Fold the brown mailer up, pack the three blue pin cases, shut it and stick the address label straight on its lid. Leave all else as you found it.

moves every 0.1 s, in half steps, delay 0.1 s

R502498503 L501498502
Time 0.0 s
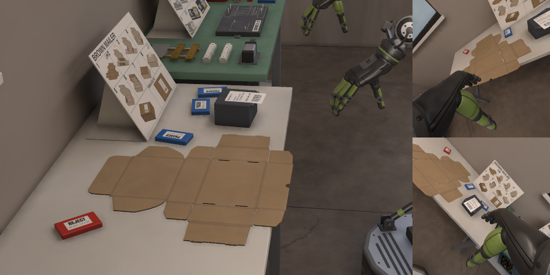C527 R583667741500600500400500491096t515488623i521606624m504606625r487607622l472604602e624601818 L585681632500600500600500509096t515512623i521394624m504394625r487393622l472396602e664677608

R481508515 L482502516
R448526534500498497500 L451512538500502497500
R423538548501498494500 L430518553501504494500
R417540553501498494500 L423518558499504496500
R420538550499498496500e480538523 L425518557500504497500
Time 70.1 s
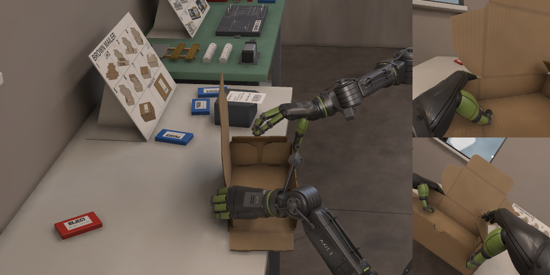C527 R537710645448584485416446489096t515487623i522606624m504607625r488607621l472605602e638685709 L508727600474567570595531505060t517491622i521416626m504416625r488415622l472412609e586745520

R477520490514488469500 Ll500501501
R481518492518496468500t500504501i500499501
R484518492522500470500i499498501 Lr500501500
R487518493525502470500
R488518494525504470500i499500500m500499501e455456459 Ll500499500
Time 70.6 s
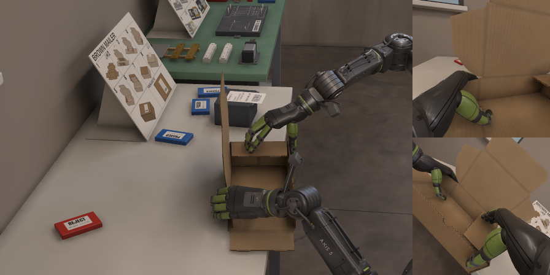C527 R534714642474596496406474477096t515488623i522605624m504607625r488607621l472605602e627671703 L508727600474567570595531505060t517491622i521416626m504416625r488415622l472413610e586745520

R489520499526506472500t500503501 Ll500500499
R490518500525508473500 Lr500500499
R493514501515506480500t500503501
Rr499498501
hold
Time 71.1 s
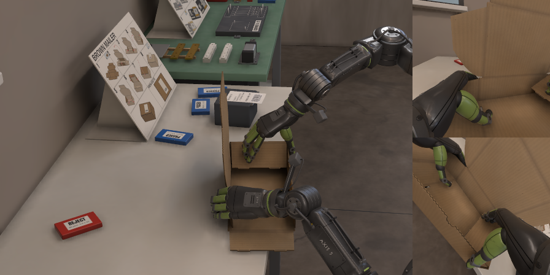C527 R533717642494599515402497478096t514486622i521606624m504606626r488609620l472605602e616663692 L508727600474567570595531505060t517491622i521416626m504416625r488415621l472413609e586745520

Rt501505502r499496502
R497506502502502496500t501506502
R508500504507496487500t501507502r499495502 Ll501500501
R518492506514490476500t502508502r499494502
R517492509518482478500r499493502 Lr500500501
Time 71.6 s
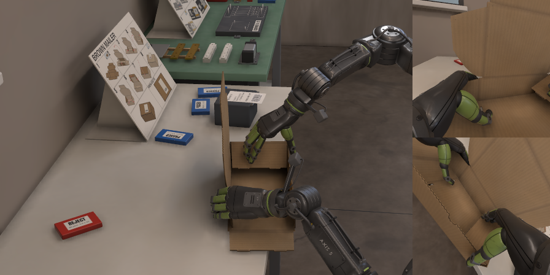C527 R534717642497598517403501476096t515489623i521606624m504606626r488610621l472605602e616662692 L508727600474567570595531505060t517491622i521416626m504416625r488415621l472413609e586745520

R511498514519474488500t500497499r499493502 Lt482507497
R505504519516470498500t499495499r499493502 Ll499499500
R501508520512468503500t499495499
R497508522512466506500 Ll499499499
R495508522511466507500r500496501e516506518
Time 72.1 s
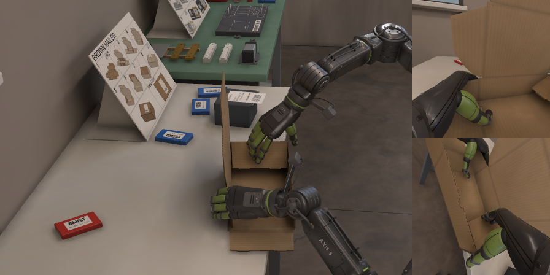C527 R537716646496594533413513452096t515488623i521606624m504608625r487606622l472605602e616660692 L508727600475567570595531505061t517492621i521416626m504416625r488415622l472412609e586745520

R492508522511466507500m499498500
R491508520512466509500r500499500 Ll501501500
R486508521509466511500m499498500 Lt482507498
R482508522504468512500r500501500 Ll501502500
R479508522500468513500r500503499 Lr500500499
